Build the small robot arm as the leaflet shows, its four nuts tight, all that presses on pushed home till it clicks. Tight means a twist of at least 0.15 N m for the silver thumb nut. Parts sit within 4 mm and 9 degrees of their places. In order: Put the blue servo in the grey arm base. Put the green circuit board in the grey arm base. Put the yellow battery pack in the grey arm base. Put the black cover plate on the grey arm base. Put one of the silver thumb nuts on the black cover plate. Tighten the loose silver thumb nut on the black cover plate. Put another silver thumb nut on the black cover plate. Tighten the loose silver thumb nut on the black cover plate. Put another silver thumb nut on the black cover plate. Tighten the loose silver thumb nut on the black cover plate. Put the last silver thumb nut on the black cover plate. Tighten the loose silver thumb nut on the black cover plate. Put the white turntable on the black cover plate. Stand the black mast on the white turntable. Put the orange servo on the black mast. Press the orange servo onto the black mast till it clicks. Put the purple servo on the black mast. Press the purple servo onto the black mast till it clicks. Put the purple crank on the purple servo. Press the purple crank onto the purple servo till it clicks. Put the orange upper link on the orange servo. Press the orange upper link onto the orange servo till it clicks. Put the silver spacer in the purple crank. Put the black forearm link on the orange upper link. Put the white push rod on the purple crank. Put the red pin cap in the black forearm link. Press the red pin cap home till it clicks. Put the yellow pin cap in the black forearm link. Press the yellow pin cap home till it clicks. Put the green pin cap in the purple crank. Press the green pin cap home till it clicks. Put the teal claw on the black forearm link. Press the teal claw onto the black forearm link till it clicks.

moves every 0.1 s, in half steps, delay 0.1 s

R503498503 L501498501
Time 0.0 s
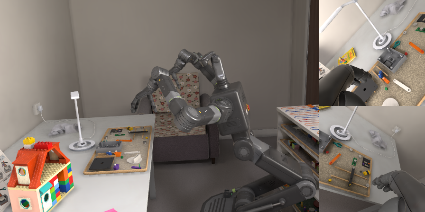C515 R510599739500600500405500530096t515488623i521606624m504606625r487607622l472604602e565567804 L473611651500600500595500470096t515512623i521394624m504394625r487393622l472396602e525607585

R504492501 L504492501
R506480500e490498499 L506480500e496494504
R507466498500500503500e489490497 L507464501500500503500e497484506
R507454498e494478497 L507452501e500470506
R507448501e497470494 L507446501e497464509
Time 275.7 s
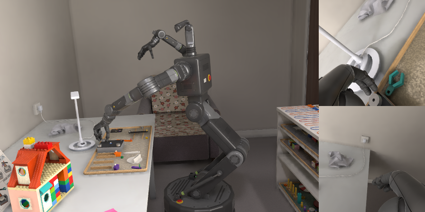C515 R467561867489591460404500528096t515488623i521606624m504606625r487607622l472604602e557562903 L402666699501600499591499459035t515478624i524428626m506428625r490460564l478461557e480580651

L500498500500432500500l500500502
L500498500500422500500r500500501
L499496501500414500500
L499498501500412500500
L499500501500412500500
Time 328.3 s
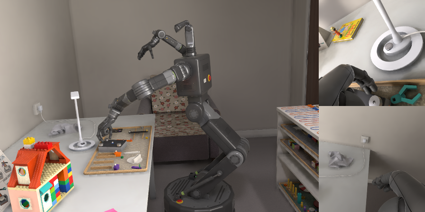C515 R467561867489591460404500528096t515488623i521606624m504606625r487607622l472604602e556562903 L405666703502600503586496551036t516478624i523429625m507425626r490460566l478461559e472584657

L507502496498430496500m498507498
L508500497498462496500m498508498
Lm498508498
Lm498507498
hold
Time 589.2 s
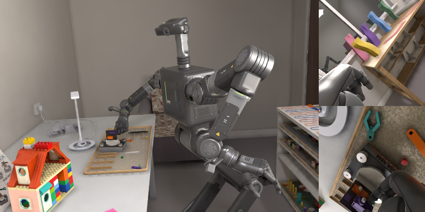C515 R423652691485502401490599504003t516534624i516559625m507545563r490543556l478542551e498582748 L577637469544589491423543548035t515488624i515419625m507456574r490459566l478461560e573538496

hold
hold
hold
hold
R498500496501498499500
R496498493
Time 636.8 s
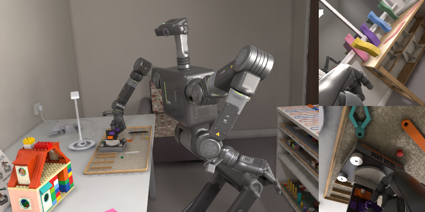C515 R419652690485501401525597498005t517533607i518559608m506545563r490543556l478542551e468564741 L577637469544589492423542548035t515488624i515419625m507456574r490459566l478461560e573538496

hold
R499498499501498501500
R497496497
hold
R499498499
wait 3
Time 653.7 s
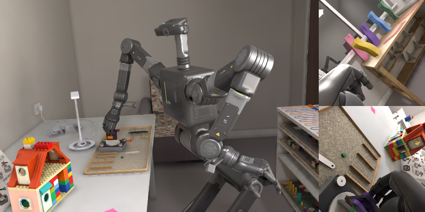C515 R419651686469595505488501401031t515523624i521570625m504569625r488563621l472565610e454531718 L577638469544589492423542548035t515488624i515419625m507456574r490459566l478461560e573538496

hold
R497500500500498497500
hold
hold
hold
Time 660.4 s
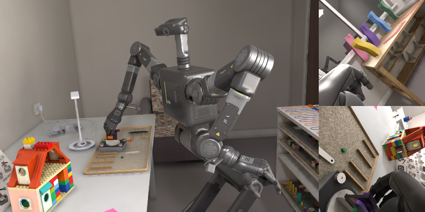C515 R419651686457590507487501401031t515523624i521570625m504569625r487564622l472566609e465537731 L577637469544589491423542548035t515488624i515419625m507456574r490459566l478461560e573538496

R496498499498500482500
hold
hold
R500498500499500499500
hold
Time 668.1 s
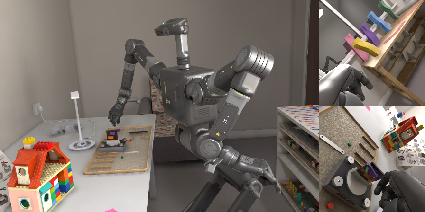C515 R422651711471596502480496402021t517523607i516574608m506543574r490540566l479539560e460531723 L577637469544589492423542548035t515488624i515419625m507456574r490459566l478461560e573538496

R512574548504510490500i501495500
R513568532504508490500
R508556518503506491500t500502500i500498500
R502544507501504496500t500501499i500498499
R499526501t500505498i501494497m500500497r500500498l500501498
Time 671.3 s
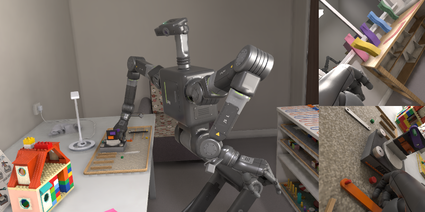C515 R426679721481598506472500404014t517527607i518567608m506543575r490540566l478539560e459558735 L577637469544589491423543548035t515488624i515419625m507456574r490459566l478461560e573538496

R499502499t500505500i500495500
Ri500495500
Ri500495500
Ri501495500
Rt501502500i501495500
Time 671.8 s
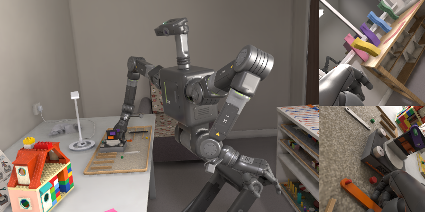C515 R425679721481598506472500404006t517532607i518562608m506543574r490540566l478539560e459558735 L577637469544589492423542548035t515488624i515419625m507456574r490459566l478461560e573538496

Rt501503500i501495500
Rt500501498i500497498m500500499
Rt500507495i501492495m500500497r500500497l501500498
Rt501513492i502488491
Rt502515493i503487492m500500497r500500497l501500497
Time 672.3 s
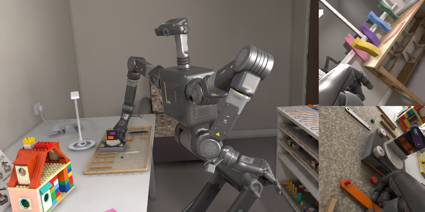C515 R426679721481598506472500404004t517532606i518559608m506543573r490540565l479539559e459558735 L577637469544589492423542548035t515488624i515419625m507456574r490459566l478461560e573538496

R499494499t502516492i503485491m500500497r500500497
R499490499t501511494i502488494m500500497r500500497l501500497
R497484500t500507497i500492497m500500497r500500497
R497478500m500500497r500500497l500500498
R499474499m500500497l500500498e494474489
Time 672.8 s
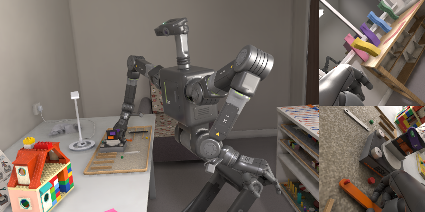C515 R425677721481598506472500404004t518532607i518559609m506544568r490540560l479539555e459557735 L577637469544589491423543548035t515488624i515419625m507456574r490459566l478461560e573538496

R500476497i502492496m500500497r500501497l500500498e494476489
R499486499e494486492
Rm500501498l500501499
hold
Rt501507496m500501498r499501499l500501499
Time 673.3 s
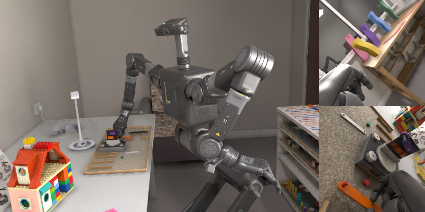C515 R425673721481598506472500404004t517533607i519559609m506544564r490541557l479540552e458552733 L577637469544589492423542548035t515488624i515419625m507456574r490459566l478461560e573538496

hold
R499492499499502499500
R499480499496506496500r500502499l500501499
R496470499490510490500
R493468499483516483500
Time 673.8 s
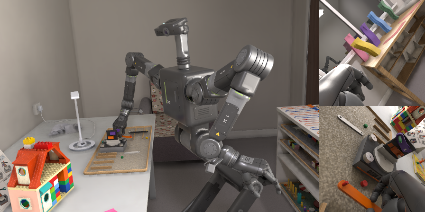C515 R426671721483598504469498405004t518533607i519559609m506545562r490543556l478541551e457551732 L577637469544589491423543548035t515488624i515419625m507456574r490459566l478461560e573538496

R491470497478520479500
R491474497477522478500
R490476496477522478500
R490478496477522478500
R489482495478522479500
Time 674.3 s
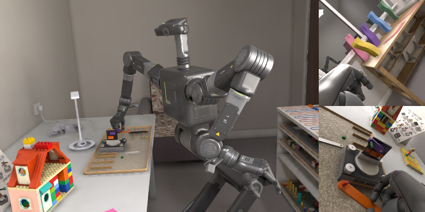C515 R424665720498599488454489412004t518533607i519559609m506545562r490543556l478541551e454549729 L577637469544589491423543548035t515488624i515419625m507456574r490459566l478461560e573538496

R488484492478522479500
R488486492477524478500
R488486492478524476500
R488488492478522479500e491512497
R488488492478522479500e494514500
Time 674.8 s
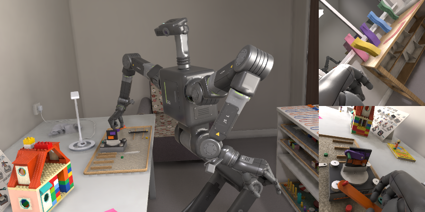C515 R422660717513593466432483428004t518533607i519559609m506545562r490543556l478541551e453552730 L577637469544589491423542548035t515488624i515419625m507456574r490459566l478461560e573538496

R490490490478522479500
R488490489477524478500
R488492489477524478500
R490492490480524478500
R490492490480522478500
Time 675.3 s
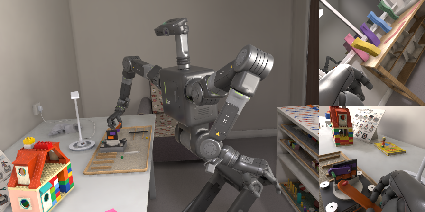C515 R420658714521581444416485447004t518533607i519559609m506545562r490543556l478541551e453557731 L577637469544589492423542548035t515488624i515419625m507456574r490459566l478461560e573538496

R490492488478522479500
R490494488478524479500
R491494486478524479500
R490494485478524479500
R491496486477524478500
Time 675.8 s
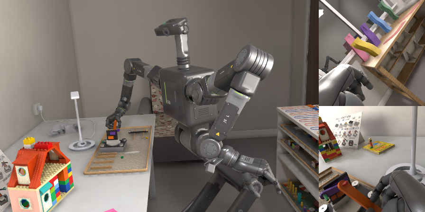C515 R418655711521564426406493467004t518533607i519559609m506545562r490543556l478541551e454560733 L577637469544589491423543548035t515488624i515419625m507456574r490459566l478461560e573538496

R491496486478522476500
R491494483480522478500
R491494480478524479500e497508500
R492496482478524479500
R494498480478522479500
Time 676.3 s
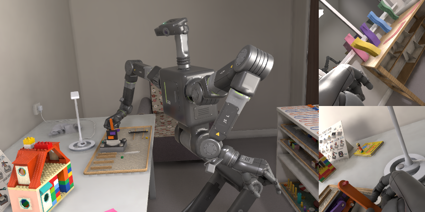C515 R416653706514544411401508488004t518533607i519559609m506545562r490543556l478541551e455563734 L577637469544589491423543548035t515488624i515419625m507456574r490459566l478461560e573538496

R494498478478522479500
R495498476480522478500
R495498476480522478500
R495498473478522479500
R496500469478522479500
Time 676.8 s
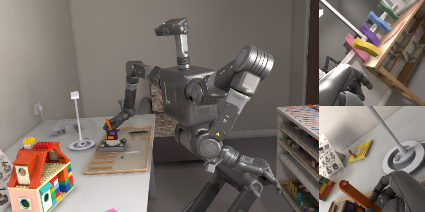C515 R414652700503524403403526504004t518533607i519559609m506545562r490543556l478541551e456564735 L577637469544589491423542548035t515488624i515419625m507456574r490459566l478461560e573538496

R498500468483518483500
R496500469491510489500
R498498476
R498498487t501506497i501492495
R498500496500500500500
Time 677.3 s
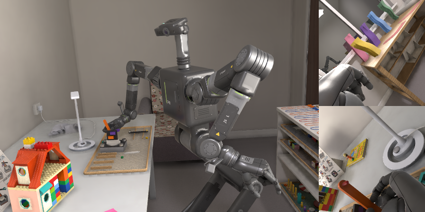C515 R413652693494514401407536511004t518533607i519559609m506545562r490543556l478541551e457565735 L577637469544589491423542548035t515488624i515419625m507456574r490459566l478461560e573538496

hold
hold
R498500496500496503500
R497500492500494506500
R496500490500492506500
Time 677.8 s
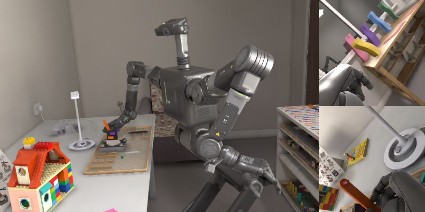C515 R413652692496514401407535509004t519532607i519558608m506545562r490543556l478541551e457565736 L577637469544589492423542548035t515488624i515419625m507456574r490459566l478461560e573538496

R496502490500492506500
R497502494502494504500
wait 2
R499498499
hold
R498498496499498501500
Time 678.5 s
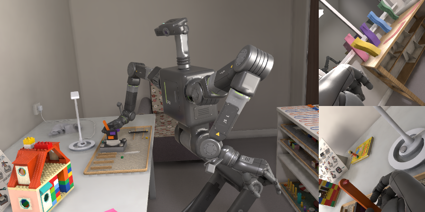C515 R413652691500514401405532505004t519532607i519558608m506545562r490543556l478541551e458567736 L577637469544589492423542548035t515488624i515419625m507456574r490459566l478461560e573538496

R498498496497496503500
R497500494
R497500494
R498500493
R498498493
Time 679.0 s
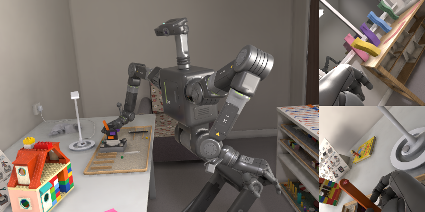C515 R413652690501513401405530503004t519532607i519558608m506545562r490543556l478541551e459569737 L577637469544589491423542548035t515488624i515419625m507456574r490459566l478461560e573538496

R498498493
hold
R498500496
hold
hold
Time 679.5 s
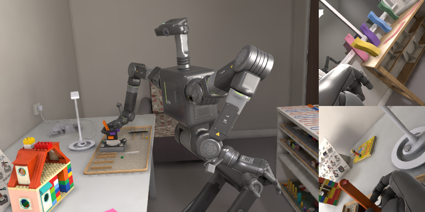C515 R413652689501513401405530503004t519532607i519558608m506545562r490543556l478541551e459568737 L577637469544589491423542548035t515488624i515419625m507456574r490459566l478461560e573538496

hold
hold
R498500496
R498500493501500499500
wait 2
R499500499
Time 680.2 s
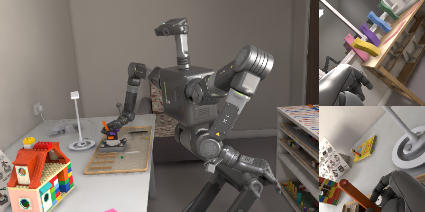C515 R413652688501514401405531503004t519532607i519558608m506545562r490543556l478541551e459568737 L577637469544589491423543548035t515488624i515419625m507456574r490459566l478461560e573538496

Rt499508496i501492495
Rt499505497i500494496
Rt500502499i500498499
Rt501499500i501500500
Rt501498500i501501500
Rt500497500i500502500
Rt500497500i500503500
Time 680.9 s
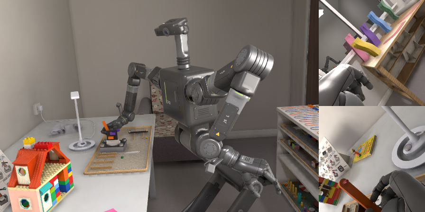C515 R413652688501514401405531503006t519531607i519560608m506545562r490543556l478541551e459568737 L577637469544589492423543548035t515488624i515419625m507456574r490459566l478461560e573538496

Rt499494500i499507500m500499502r500499501l500499501
Rt498493501m500499506r500499502
Rt498494501i499504500m500498507r500498506l500499504
Rt497495501m500499507r500499504
Rt497496500m500500506r500499506l501499506
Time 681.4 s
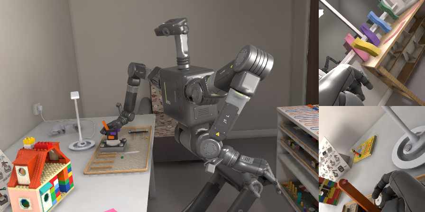C515 R413652688501514401405531503014t519526606i518567608m506543568r490542558l478540552e459568737 L577637469544589492423543548035t515488624i515419625m507456574r490459566l478461560e573538496

Rr500499505l501500503
Rl500500503
Rt497497501l500500502
Rm500500501r500500501
hold
R500500500
R496500502t497497501
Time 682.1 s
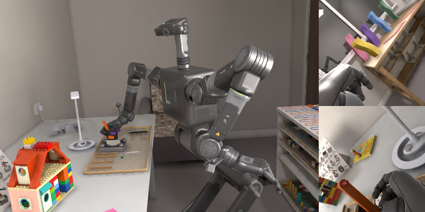C515 R412652688501514401405531503015t517525606i518567608m506543574r490540566l478540559e459568737 L577637469544589491423543548035t515488624i515419625m507456574r490459566l478461560e573538496

R496500504
R497500509
R500500511t498499501
R500500514
R499498510t501503500
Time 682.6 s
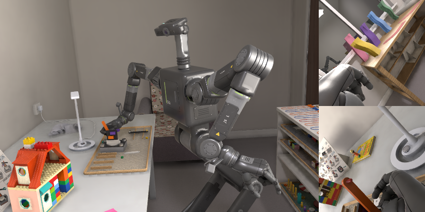C515 R412652690501514401405531503017t515523607i518567608m506543574r490540566l478540559e459568737 L577637469544589492423542548035t515488624i515419625m507456574r490459566l478461560e573538496

Rt502504500
R497498500t502503499
hold
hold
R500500511
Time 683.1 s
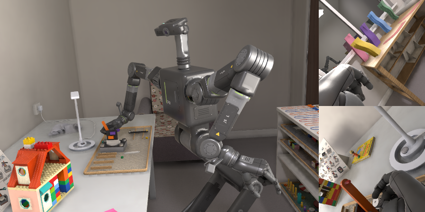C515 R412652691501514401405531503013t517527606i518567608m506543574r490540566l478540559e459568737 L577637469544589491423543548035t515488624i515419625m507456574r490459566l478461560e573538496

R501500525
R503500547
R504498559
R504498542
hold
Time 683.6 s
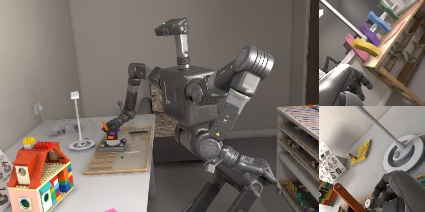C515 R413652701501514401405531503013t517527606i518567608m506543574r490540566l478540559e459568737 L577637469544589492423542548035t515488624i515419625m507456574r490459566l478461560e573538496

hold
R499500499
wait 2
Rt501499502i499501502m500500501
Rt501494509i499509510m499501511r500499505l501499501
Rt500480517i500523517m498510532r499501525l502496514
Rt499469515i502531513m498539546r496527550l499509538
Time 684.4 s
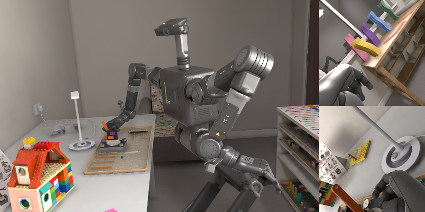C515 R413652702501514401405531503016t518525610i517570612m506543578r490540567l478539559e459569737 L577637469544589491423543548035t515488624i515419625m507456574r490459566l478461560e573538496

Rt500469507i504524505m498559536r497558548l493542546
Rt498481500m500543517r499558527l491562528
Rt498492498i502506498m500524501r501534506l495549505
Ri501503499m500511499r501516498l499524494
Rr500509498l501510495
